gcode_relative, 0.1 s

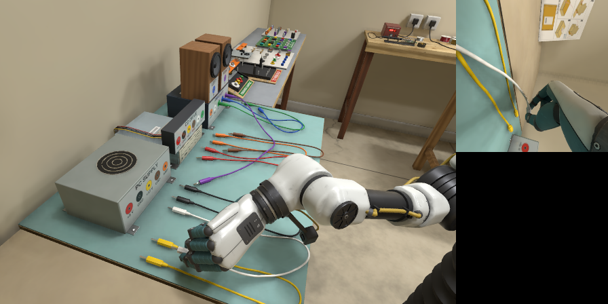R 658 -250 54, 69 -45 -56, 59 81 7, 0, tips 14 36 124, 16 57 125, 6 45 64, -10 42 57, -22 42 52. Base. Camera 710 26 464, -29 -75 -59, -95 32 6

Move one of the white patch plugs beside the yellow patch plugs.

G91 G1 X-4.2 Y2.8 Z-7.8 A-0.2 B0.0 C-2.1 S0.0
